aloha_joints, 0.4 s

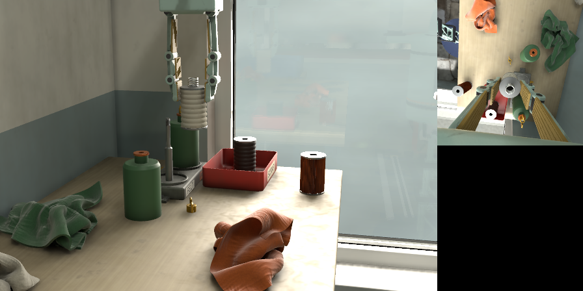R joints -71 40 106 1 35 70, 277 706 250, -1 -1 -100, 1 100 -1, 57. Torso joints 269. Base. Camera -934 375 436, 95 22 -24, 22 -98 0
[-1.231, 0.690, 1.848, 0.015, 0.615, 1.229, 0.32, 0.269, 0.000, 0.000, 0.000]

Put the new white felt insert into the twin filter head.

[-1.220, 0.730, 1.675, 0.011, 0.736, 1.223, 0.30, 0.269, 0.000, 0.000, 0.000]
